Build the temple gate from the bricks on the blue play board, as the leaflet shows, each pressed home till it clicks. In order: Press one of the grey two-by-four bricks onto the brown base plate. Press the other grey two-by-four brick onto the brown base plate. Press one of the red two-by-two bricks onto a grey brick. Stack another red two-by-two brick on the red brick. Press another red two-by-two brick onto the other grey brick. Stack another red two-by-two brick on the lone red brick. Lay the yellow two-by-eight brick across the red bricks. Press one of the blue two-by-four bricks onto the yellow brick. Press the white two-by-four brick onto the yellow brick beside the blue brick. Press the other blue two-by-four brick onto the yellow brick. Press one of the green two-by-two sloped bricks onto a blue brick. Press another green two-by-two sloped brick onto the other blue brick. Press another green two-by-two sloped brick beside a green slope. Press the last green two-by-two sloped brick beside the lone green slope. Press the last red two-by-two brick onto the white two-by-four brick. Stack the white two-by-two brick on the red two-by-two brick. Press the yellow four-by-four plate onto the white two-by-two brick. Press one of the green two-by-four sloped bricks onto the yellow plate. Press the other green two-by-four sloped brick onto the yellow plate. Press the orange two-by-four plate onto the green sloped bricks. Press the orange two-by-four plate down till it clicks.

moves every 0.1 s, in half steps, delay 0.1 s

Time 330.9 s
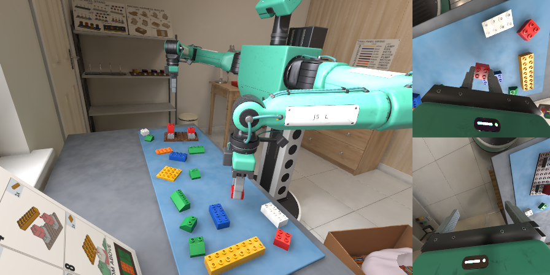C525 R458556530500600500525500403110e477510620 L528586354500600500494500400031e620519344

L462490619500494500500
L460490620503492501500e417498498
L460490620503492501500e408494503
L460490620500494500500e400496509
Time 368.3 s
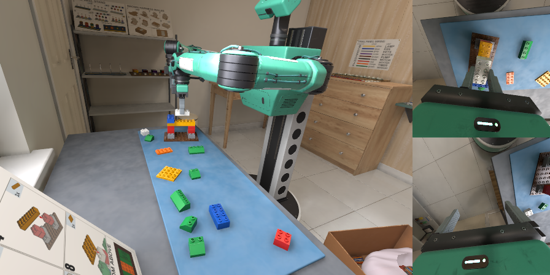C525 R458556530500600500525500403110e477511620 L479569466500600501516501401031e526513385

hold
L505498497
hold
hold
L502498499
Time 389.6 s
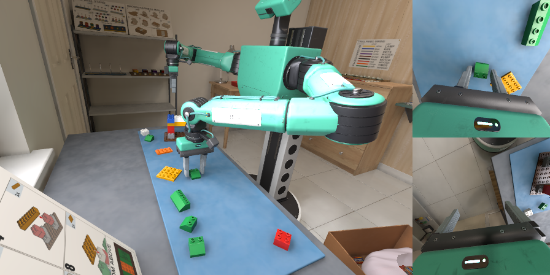C525 R458556530500600500525500403110e477511620 L499597387500600500409500459045e583529347

hold
hold
L502494499
L502480499
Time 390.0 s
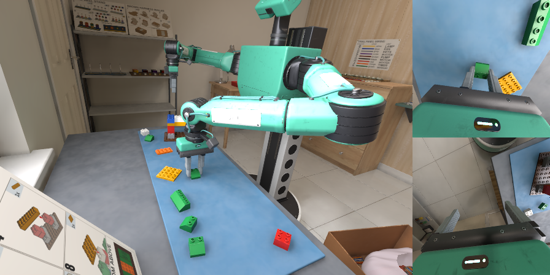C525 R458556530500600500525500403110e477511620 L499597387500600500409500459031e582529347

L501464502
L501452509
L501446519500502500500
L496454541500504500500e474478505
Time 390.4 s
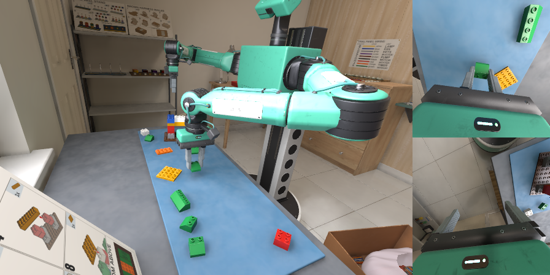C525 R458556530500600500525500403110e477511620 L499589388500600500409500460031e583526346

L493468562500506500500
L490470586500508500500
L490468605500510500500
L489466613500512500500
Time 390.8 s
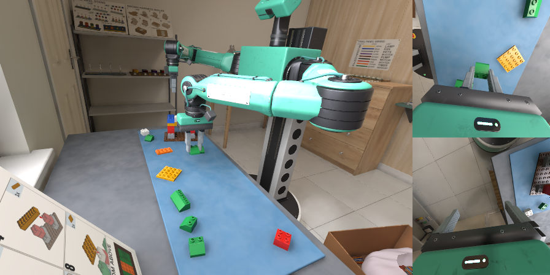C525 R458556530500600500525500403110e477511620 L497581404500600500407500464031e575523348

L487466614501510502500
L489466613501510502500e418486543
L490464615500512500500e413480550
L490464615500510500500e412482556
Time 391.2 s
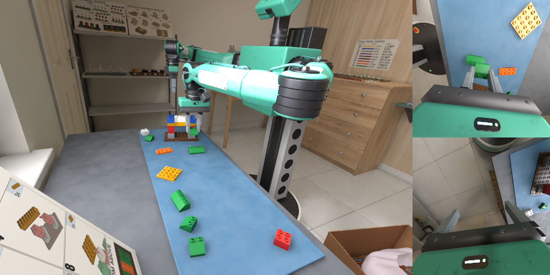C525 R458556530500600500525500403110e477511620 L494574429499600500404499472031e558521356

L489466613501510502500e418486561
L489468606503510501500e425482564
L491472595502510499500
L492478575500508500500
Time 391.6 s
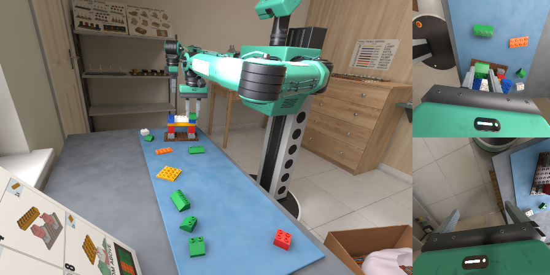C525 R458556530500600500525500403110e477511620 L492567454500600500402500480031e539516370

L497488553501504502500
L499506527501502502500
L502518511
L504514502
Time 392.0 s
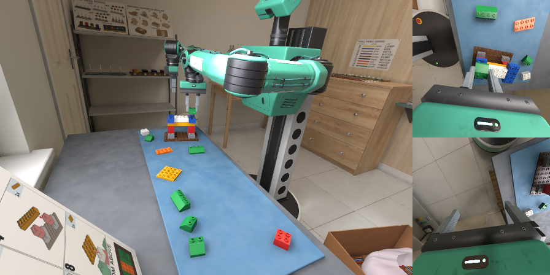C525 R458556530500600500525500403110e477511619 L491566464499600500401499483031e531515379

hold
L502498499
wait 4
L503500498
hold
hold
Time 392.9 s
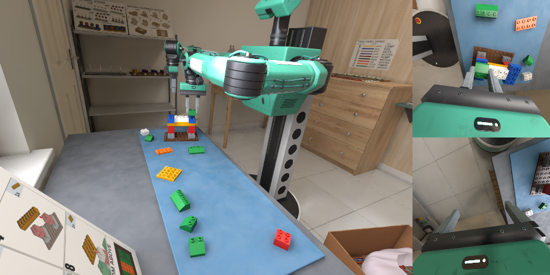C525 R458556530500600500525500403110e477511620 L491568464499600500401499483031e531516379

hold
L502498499
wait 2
L503508501
L504518502502500499500
L503518501
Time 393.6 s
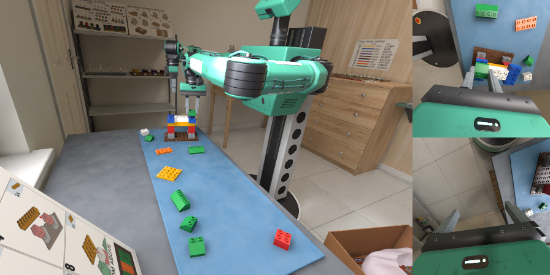C525 R458556530500600500525500403110e477511620 L491568464499600500401499483031e531517379

L502510499
hold
hold
L503500501
L502500503
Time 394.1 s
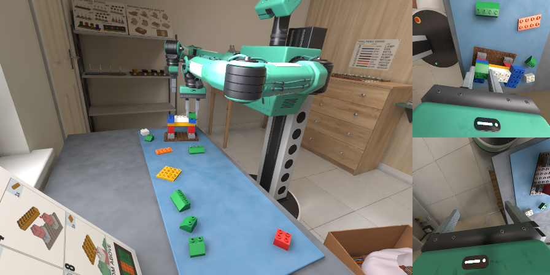C525 R458556530500600500525500403110e477511619 L491571464500600501401500483031e531518379

L500500500
L499498496
L501498494
L507498496
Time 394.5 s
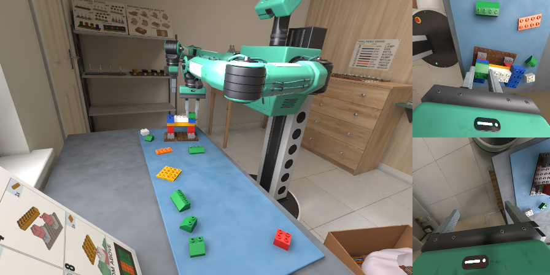C525 R458556530500600500525500403110e477511619 L490571464500600501401500483031e530519379

L509498499
L507498503
L502498503
L499500503
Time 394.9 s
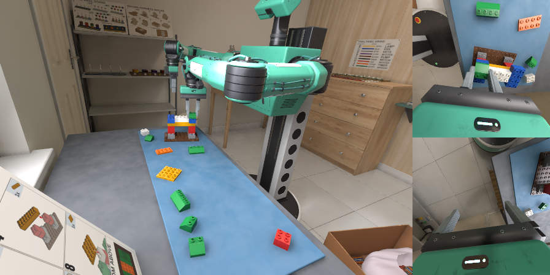C525 R458556530500600500525500403110e477511620 L491571464500600501401500483031e531518379

L500504500
L501506497
L502514499
L502520499
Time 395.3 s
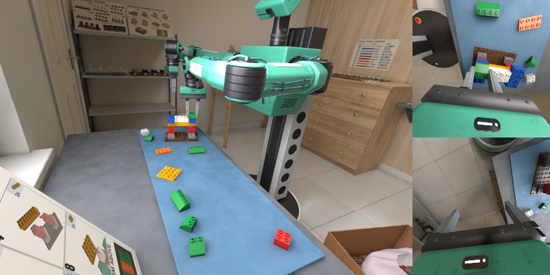C525 R458556530500600500525500403110e477511619 L491571464500600501401500483031e531519379

L503518498
hold
hold
L502508499
L502500499
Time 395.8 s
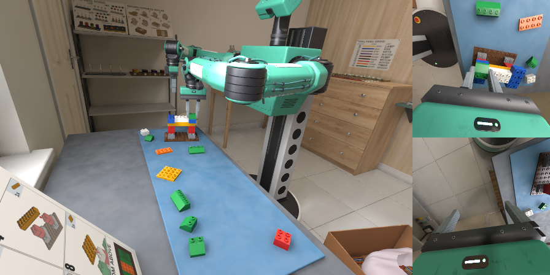C525 R458556530500600500525500403110e477511619 L491572464500600501401500483031e531519379

L503498498
L503498498500500500511
hold
hold
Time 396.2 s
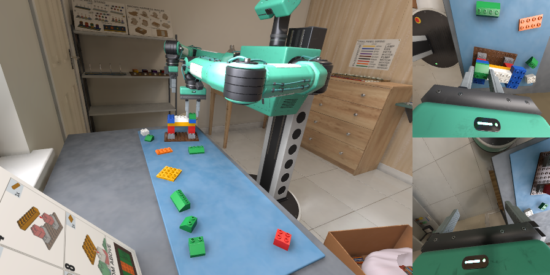C525 R458556530500600500525500403110e477511619 L491572464500600501401500483041e531519379

L503498501
L503496501
L502480499
L502464496
L502462489
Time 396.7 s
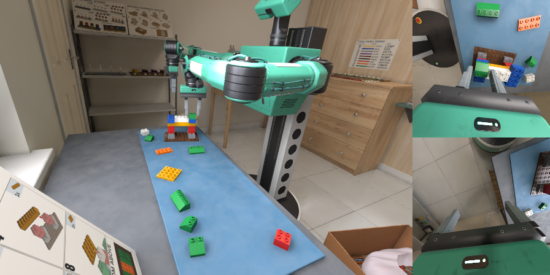C525 R458556530500600500525500403110e477511620 L491569464500600501401500483042e531518379

L504468478
L508484454e528490470
L509500431500498500503e544498454
L513512407e563506439
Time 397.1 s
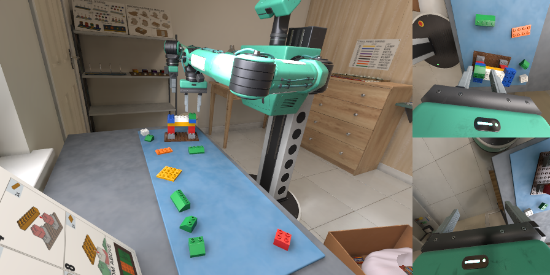C525 R458556530500600500525500403110e477511619 L492564457500600500401500483042e534515375

L513516390
L513516383
L513518383500498500500
L513516383
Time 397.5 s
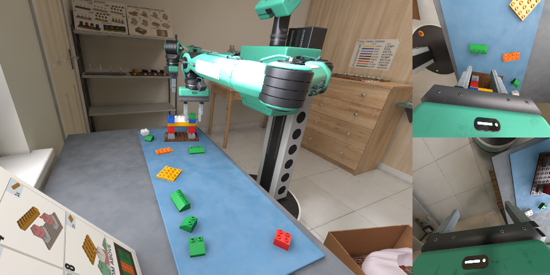C525 R458556530500600500525500403110e477511620 L494568432500600501402500482045e550517361

L513516383e583504455
L515518382498498501500
L513516383
L513518383
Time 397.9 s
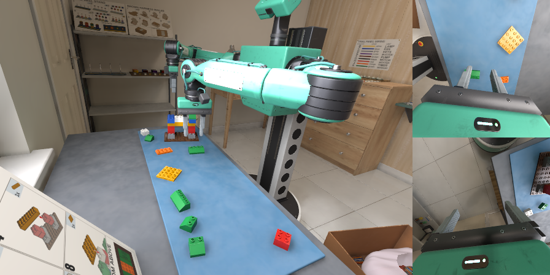C525 R458556530500600500525500403110e477511620 L496572406500600501402500481045e569519350

L513518383500498500500
L513516383
L513516383e550500488
L513516383498498501500e541500492
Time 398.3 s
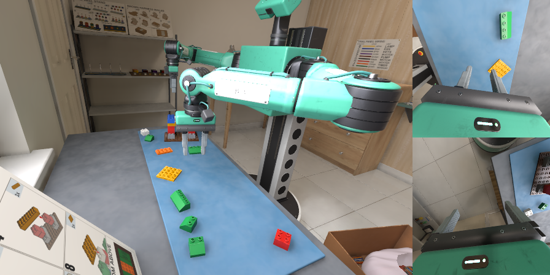C525 R458556530500600500525500403110e477511620 L498576380500600501402500480045e585522346

L513516383e534502494
L513518383e524504496
L512516384498498501500e518508498
L512516384e513502498
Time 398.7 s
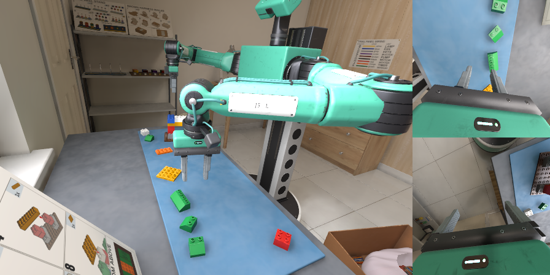C525 R458556530500600500525500403110e477511620 L501580353500600501402500479045e594522344

L513516386
L513514393497498499500
L509512405
L507508431
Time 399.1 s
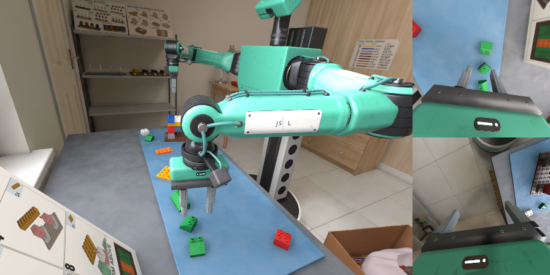C525 R458556530500600500525500403110e477511620 L503584328500600500402500478045e596523344

L504504456
L501500480
L499498496
hold
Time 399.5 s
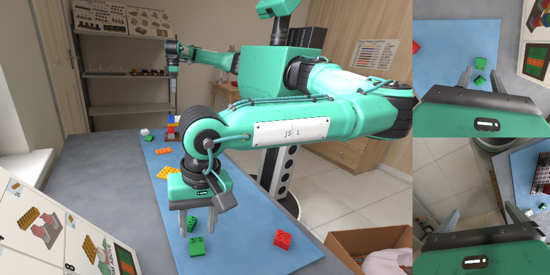C525 R458556530500600500525500403110e477511620 L504585319500600500403500478045e595524344

hold
L501498502
hold
L501498504
hold
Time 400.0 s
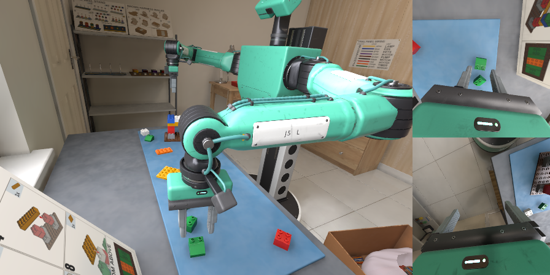C525 R458556530500600500525500403110e477511620 L504586319500600500402500478045e595524344

hold
hold
L502510503
L502524503
L504536502
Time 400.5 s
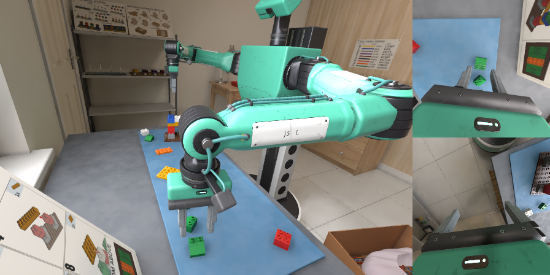C525 R458556530500600500525500403110e477511620 L504587320500600500402500478045e595524344

L504542502500502500500
L502536503
L501528502
L501514502
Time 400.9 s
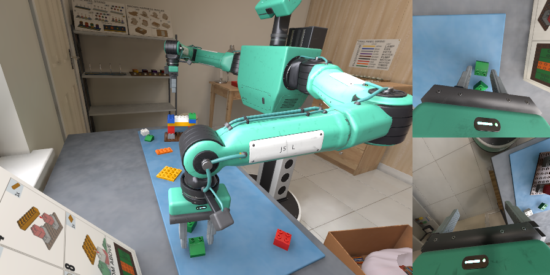C525 R458556530500600500525500403110e477511620 L504595320500600500402500479045e594527344

L501502502500500500474
hold
hold
hold
